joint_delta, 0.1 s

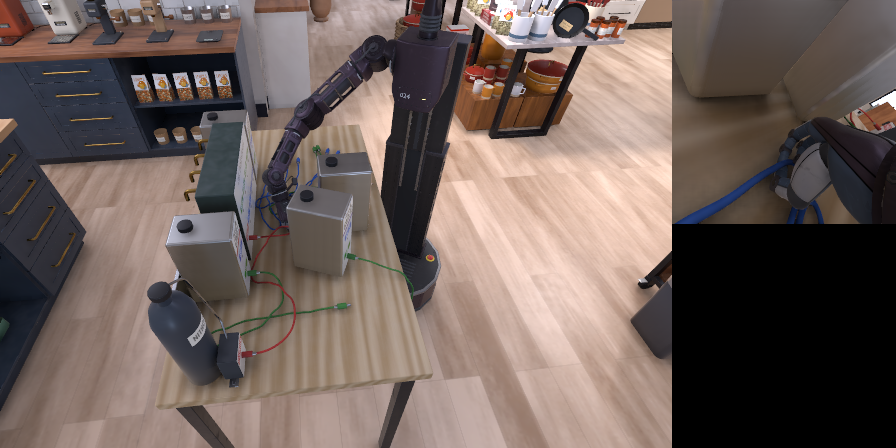R joints 44 39 -63 41 113 -48 -84, 525 -287 858, 0 0 -100, 56 83 0, 0, tips 15 29 89, 18 38 89, 5 37 59, -8 33 53, -18 33 48. Torso joints 835. Base. Camera 1309 255 1830, -64 -30 -71, -42 91 0

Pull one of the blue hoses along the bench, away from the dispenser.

R514526458543521517527500t501504500i500497499m500500497r500500498l500501498 B500500500
